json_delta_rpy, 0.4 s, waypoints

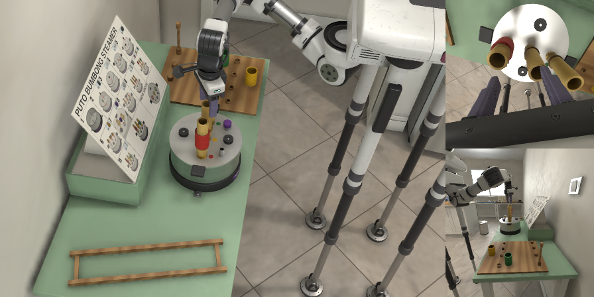R 597 208 310, 0 0 -100, 52 -86 0, 61. Base. Camera 437 1314 1481, 6 -63 -77, -99 -16 5

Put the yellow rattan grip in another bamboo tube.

{"arm": {"position": {"x": -34.7, "y": -155.1, "z": -28.4}, "rotation": {"roll": 0.0, "pitch": 0.2, "yaw": 1.7}}, "base": {"forward": 0.0, "left": 0.2, "turn_left": 0.0}}
